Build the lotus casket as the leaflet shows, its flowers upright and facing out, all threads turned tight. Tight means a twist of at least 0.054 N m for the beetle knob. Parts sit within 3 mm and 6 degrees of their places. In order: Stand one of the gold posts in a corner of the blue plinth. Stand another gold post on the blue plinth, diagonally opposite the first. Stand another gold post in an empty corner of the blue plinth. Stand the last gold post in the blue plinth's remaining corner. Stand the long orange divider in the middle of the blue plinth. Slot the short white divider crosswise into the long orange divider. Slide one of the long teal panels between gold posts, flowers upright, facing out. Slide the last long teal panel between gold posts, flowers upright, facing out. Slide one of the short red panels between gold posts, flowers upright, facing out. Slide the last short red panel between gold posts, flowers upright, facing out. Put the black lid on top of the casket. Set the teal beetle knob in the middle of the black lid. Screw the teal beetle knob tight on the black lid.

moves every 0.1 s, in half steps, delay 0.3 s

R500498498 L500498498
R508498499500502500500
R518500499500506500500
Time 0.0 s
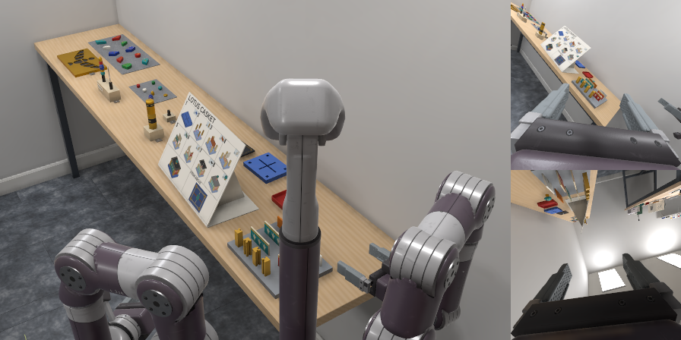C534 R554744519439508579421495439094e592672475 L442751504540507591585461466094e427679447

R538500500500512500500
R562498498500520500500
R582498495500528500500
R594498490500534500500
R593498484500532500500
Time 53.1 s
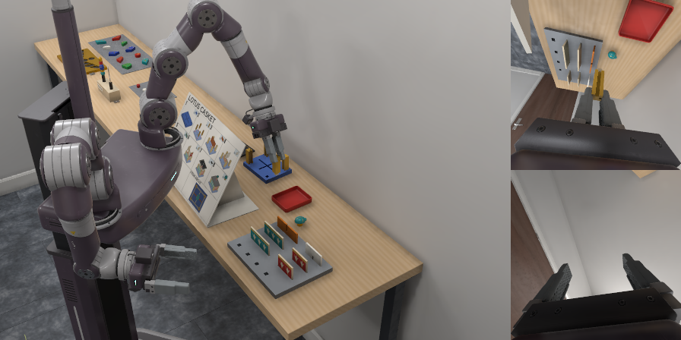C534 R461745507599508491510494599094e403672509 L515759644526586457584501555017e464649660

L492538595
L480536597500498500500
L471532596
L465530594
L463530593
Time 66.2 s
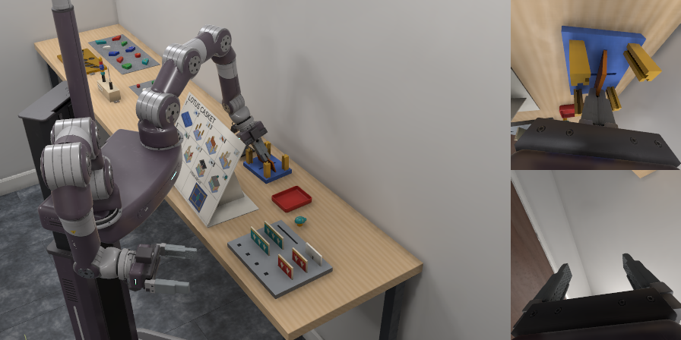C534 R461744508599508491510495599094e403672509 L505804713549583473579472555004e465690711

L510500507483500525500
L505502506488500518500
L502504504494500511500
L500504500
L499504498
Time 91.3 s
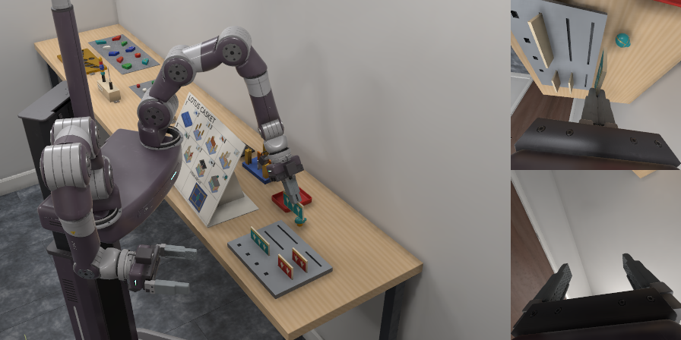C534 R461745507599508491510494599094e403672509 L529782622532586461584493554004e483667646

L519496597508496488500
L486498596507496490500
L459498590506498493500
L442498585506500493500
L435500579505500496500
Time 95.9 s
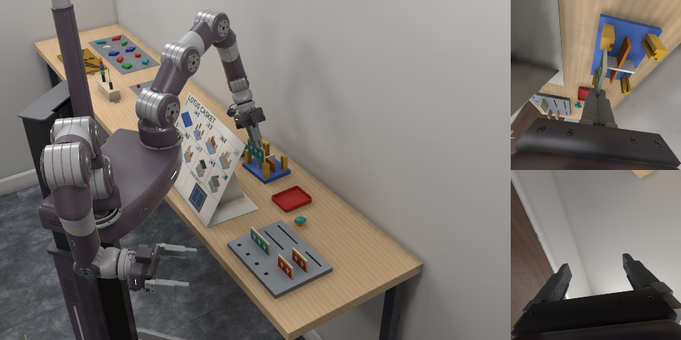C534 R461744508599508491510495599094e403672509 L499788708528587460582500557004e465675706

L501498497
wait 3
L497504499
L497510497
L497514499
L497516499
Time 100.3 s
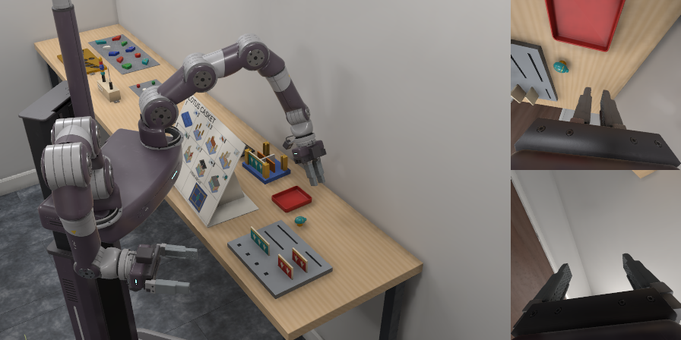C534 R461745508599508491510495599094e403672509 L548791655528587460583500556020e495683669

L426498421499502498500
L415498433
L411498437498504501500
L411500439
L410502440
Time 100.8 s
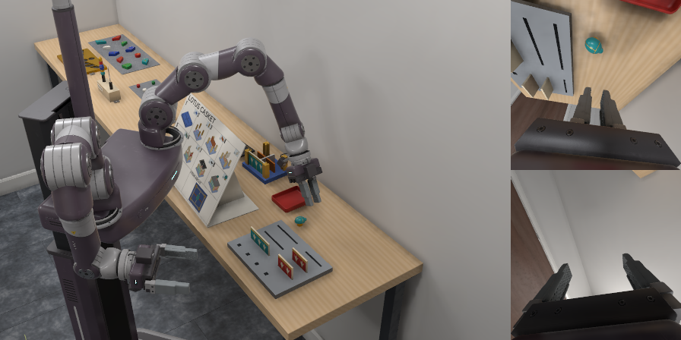C534 R461745507599508491510494599094e403672509 L539791629528587460583499555020e493678652

L410504441
L414510449498502501500
L419516460
L437516471500502500500
L457512482
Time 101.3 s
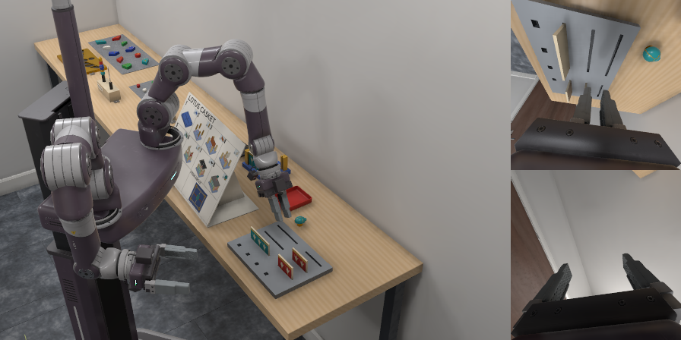C534 R461745507599508491510494599094e403672509 L515792612527587459584499554020e482674639

L477506493
hold
hold
hold
hold
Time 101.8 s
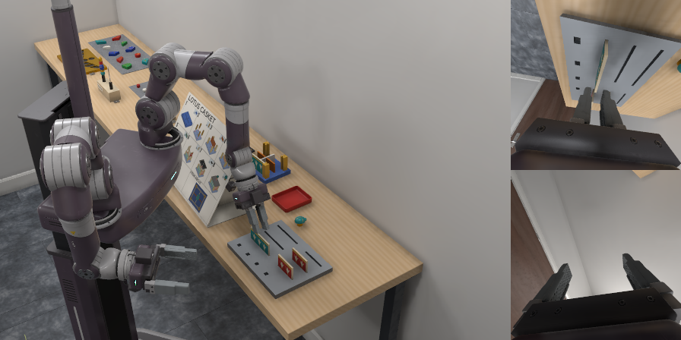C534 R461745507599508491510494599094e403672509 L500795604527587459584499554020e476676631

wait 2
L497500503
hold
L499498503
hold
L499500503
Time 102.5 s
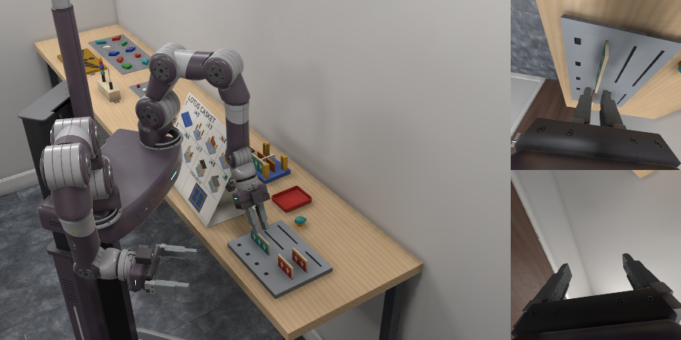C534 R461745507599508491510494599094e403672509 L500795604527587459585499553020e476677632

L502514504497500499500
L503526503
L504532500
L502530499
L500522500
L500510500
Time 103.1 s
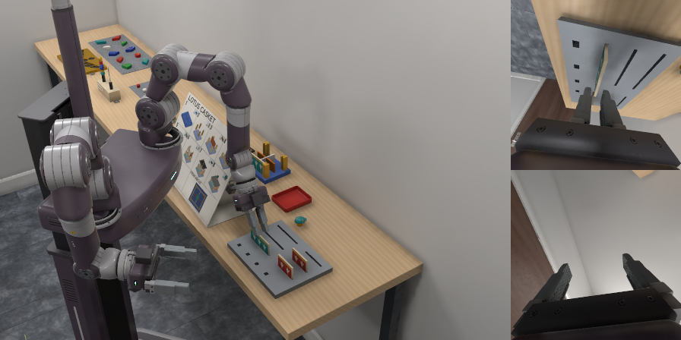C534 R461745507599508491510494599094e403672509 L501799604527586458585500553020e478680632

hold
hold
L499498503500500500480
hold
hold
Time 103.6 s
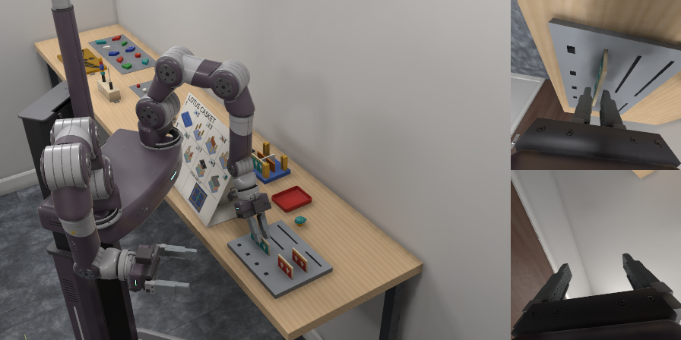C534 R461745507599508491510494599094e403672509 L501804604527586458585500553020e480685630

hold
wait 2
L499484503
L499466503
L498444501
L499426503500498500500
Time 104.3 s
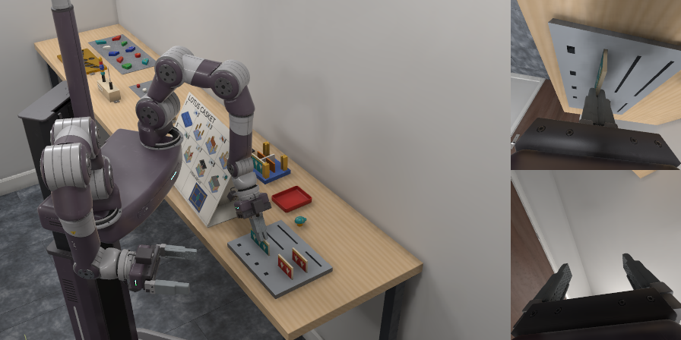C534 R461745507599508491510494599094e403672509 L501804604527587458585500553004e480685630

L501418508498492501500
L507422515498484501500
L513452525499474503500
L520482530497466503500
L524496533496462502500
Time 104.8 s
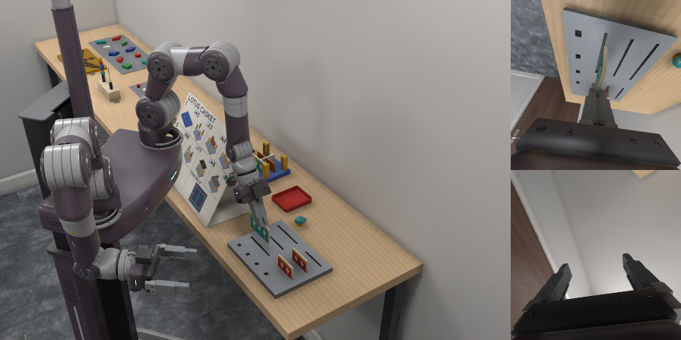C534 R461745507599508491510494599094e403672509 L502788604528586458583500556004e473670633

L522500534498462501500
L520500535498464501500
L520498535498462501500
L518498536499462503500
L517498534498462501500
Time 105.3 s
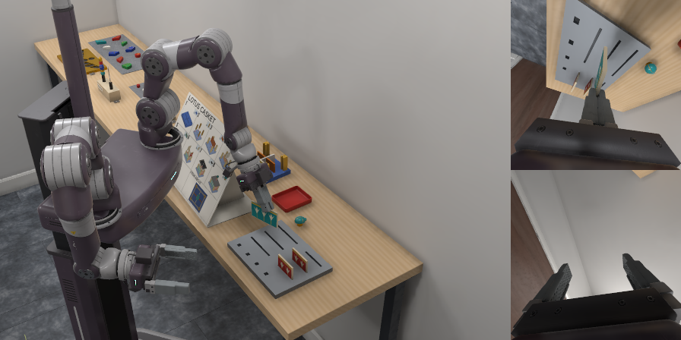C534 R461745507599508491510494599094e403672509 L507782612538586466562503578004e469665637

L519498533496462502500
L520498535496464502500
L518498536498464501500
L518500536497462499500
L518500536497462499500
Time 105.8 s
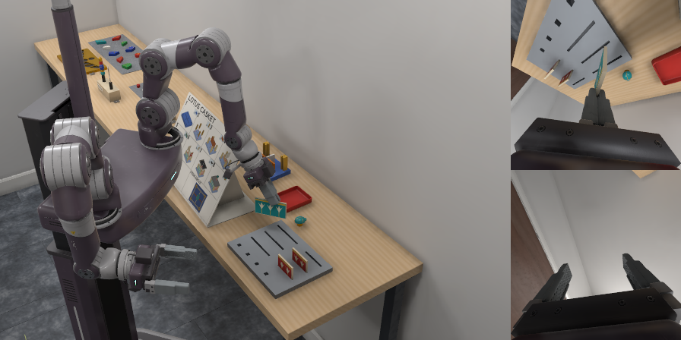C534 R461745507599508491510494599094e403672509 L512782621546586479531506595004e468665638

L516498537497462499500
L515498535497464499500
L517498534497464499500
L518498536497464499500
L516498537497462499500
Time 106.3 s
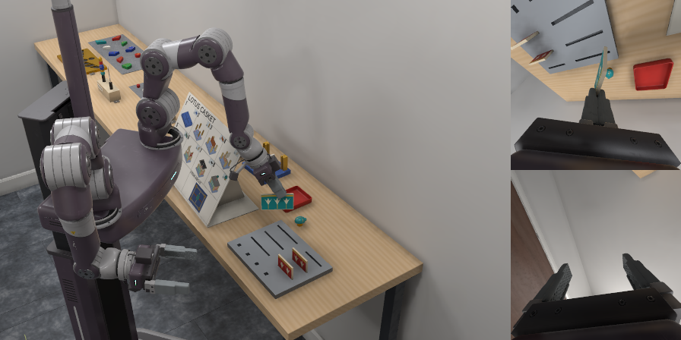C534 R461745507599508491510494599094e403672509 L517782630551586494496510599004e470665639

L515498535497462499500
L515498535497464499500
L515498535499464498500
L515500535499462498500
L515500535497462497500
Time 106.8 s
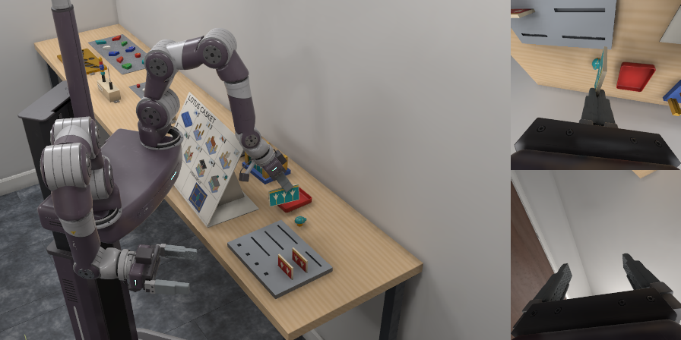C534 R461745507599508491510494599094e403672509 L522782640551586509462513592004e473666639

L514498536497464497500
L513498534498464496500
L513498534498462496500
L514498536499464498500
L514498536499464498500
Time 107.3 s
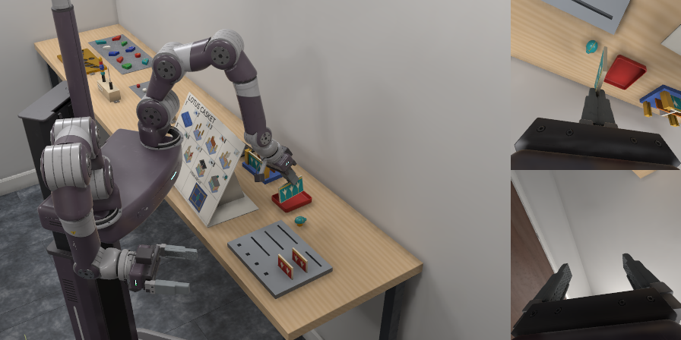C534 R461745507599508491510494599094e403672509 L527782649546586524433516573004e478667640

L509498540498462496500
L504496544498462496500
L499496551498464496500
L494498555500464496500
L490498561500462496500
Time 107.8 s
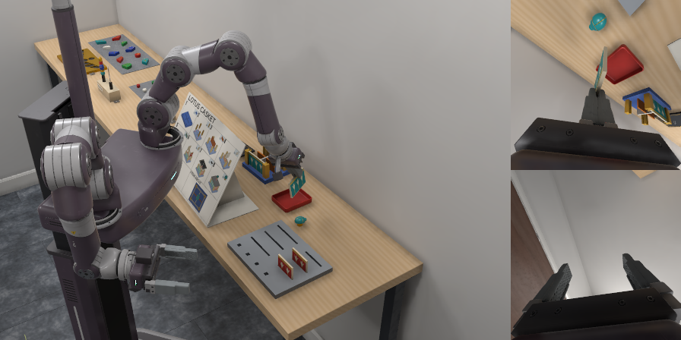C534 R461745507599508491510494599094e403672509 L531782658537585537412519545004e483668641

L486498567500462496500
L482498572501464497500
L476498579501464497500
L469498584500464496500
L466498590500462496500
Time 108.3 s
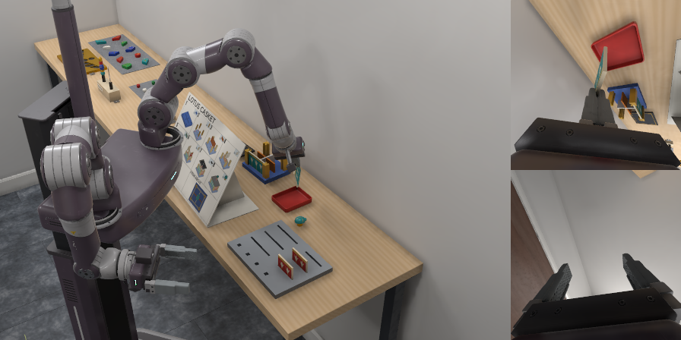C534 R461745507599508491510494599094e403672509 L529781674525584547403522511004e486669648

L463498593501462497500
L460498597501464497500
L460498597503464497500
L459498595503464497500
L460498588504466498500
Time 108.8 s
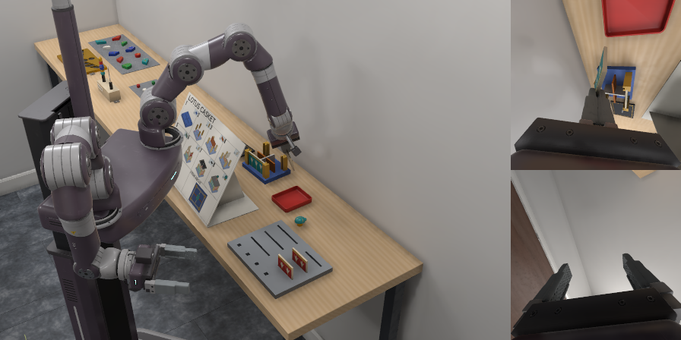C534 R461745508599508491510494599094e403672509 L521782697509584553406525477004e487670661

L467500578502470499500
L477512552502480499500
L487522525502490499500
L495516509
hold
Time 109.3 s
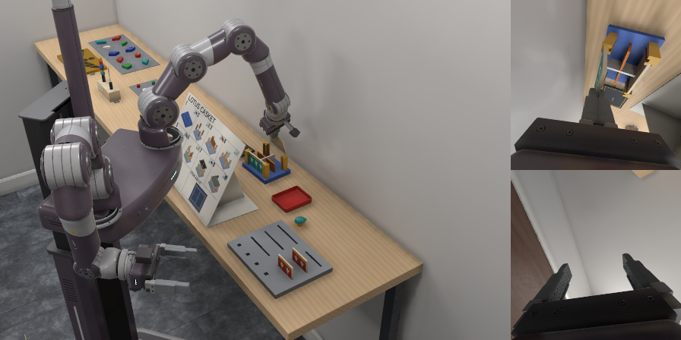C534 R461744508599508491510495599094e403672509 L511782722493583555419527448004e485673677

hold
hold
hold
hold
hold
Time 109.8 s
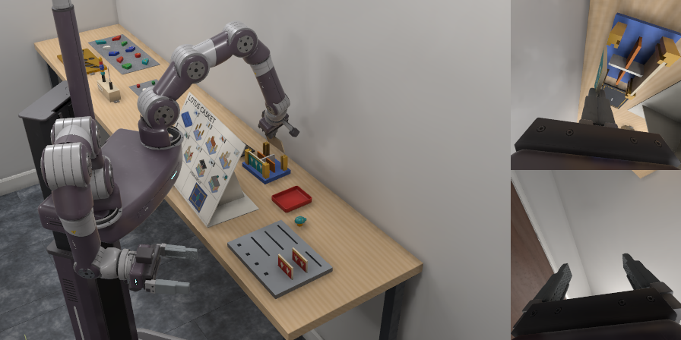C534 R461745508599508491510495599094e403672509 L509785725491583555421528445004e486676679

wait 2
L496502495
L494508492
L493508494
L494504496
L497502497
L497502499
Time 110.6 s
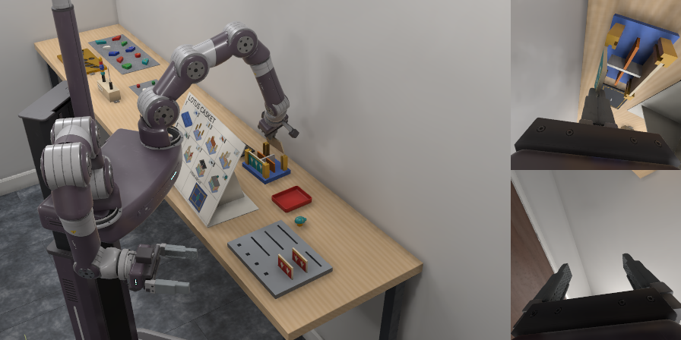C534 R461744508599508491510495599094e403672509 L509786724491583555421528445004e486676679

L496502500
L493500499
L492500497
L495502498499500503500
L502500504492500512500
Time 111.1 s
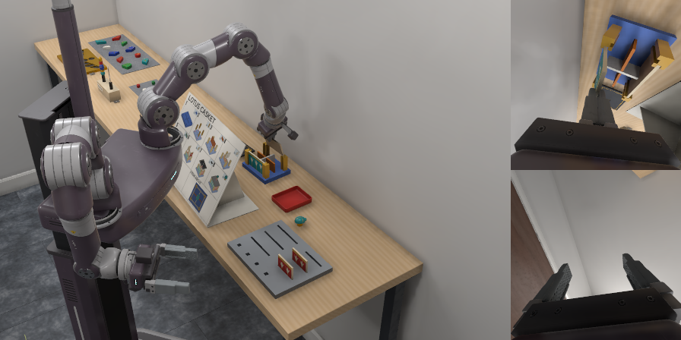C534 R461744508599508491510495599094e403672509 L508787724492583555421528445004e486677679

L506500508485500524500
L511502510482500528500
L512502508482500528500
L507504506487502519500
L503504503491502510500
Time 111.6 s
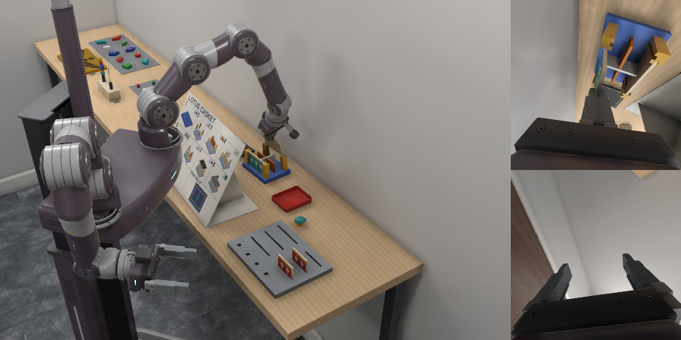C534 R461745507599508491510494599094e403672509 L508787724484585550419518444004e487678680

L500504500498500505500
hold
hold
hold
L498492501
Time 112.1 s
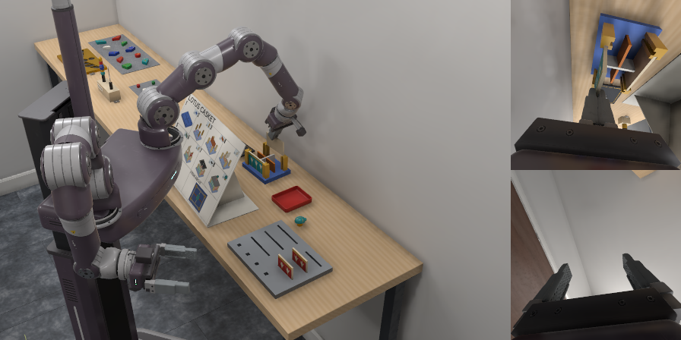C534 R461744508599508491510495599094e403672509 L511787726472587541418501443004e490682683

L496482500
L496482500503500497500
L496488500506500493500
L496494500507500490500
L497498499507500490500
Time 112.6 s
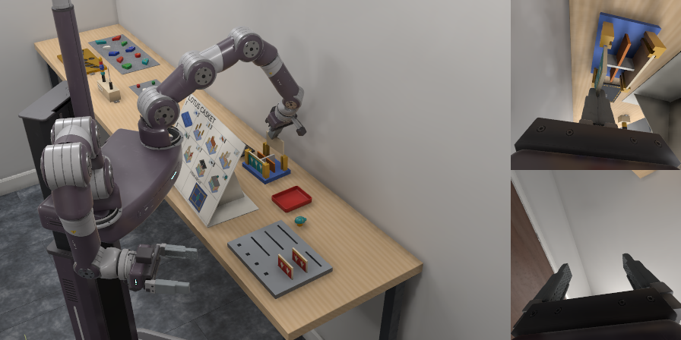C534 R461745508599508491510495599094e403672509 L511786725472587541418500443004e489681682

L495498498507500490500
L495498498507500490500
L495498498507500490500
L495498498507500490500
L497498497507500490500
